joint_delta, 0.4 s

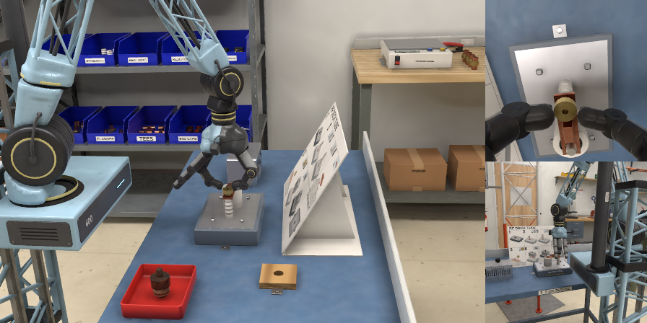R joints -16 15 16 136 -8 30 -133, 428 219 926, 0 0 -100, -99 14 0, 22, tips 0 -24 158, 30 125 157, 0 22 160, -30 124 157. Torso joints 470. Camera 684 -1120 1520, -15 92 -36, 99 14 -4

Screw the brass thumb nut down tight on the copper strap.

R563508570500456502205501t500500500i500499501m500501500r500500500
